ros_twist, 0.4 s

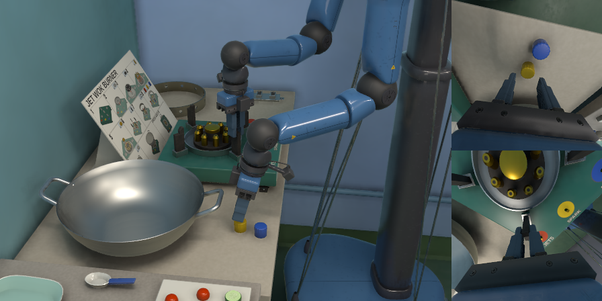R 414 79 149, 0 1 -100, -80 -60 0, 15. L 405 337 59, 24 -4 -97, 15 99 0, 45. Base. Camera 409 1467 866, 2 -87 -49, -100 -1 -2

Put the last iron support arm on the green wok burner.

right_twist: {linear: {x: 0.001, y: 0.001, z: -0.027}, angular: {x: 0.00, y: 0.00, z: 0.00}}
right_gripper: {position: 0.000}
left_twist: {linear: {x: 0.000, y: 0.000, z: 0.000}, angular: {x: 0.00, y: 0.00, z: 0.00}}
left_gripper: {position: 0.045}
cmd_vel: {linear: {x: 0.000, y: 0.000}, angular: {z: 0.000}}
